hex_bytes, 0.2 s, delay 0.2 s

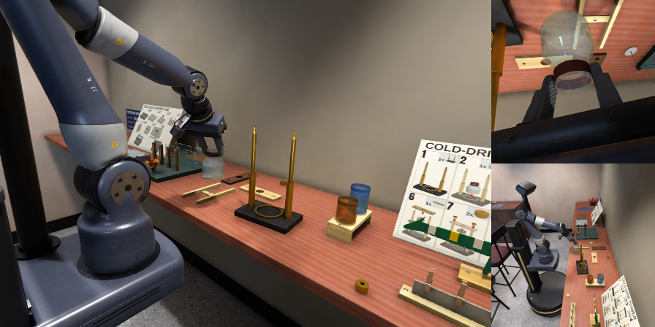R -90 178 774, 20 84 50, -93 0 37, 43. Base. Camera 360, 1 27 96, 100 -4 0

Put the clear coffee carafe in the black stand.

8E25D181F8BC801913A7F800800800
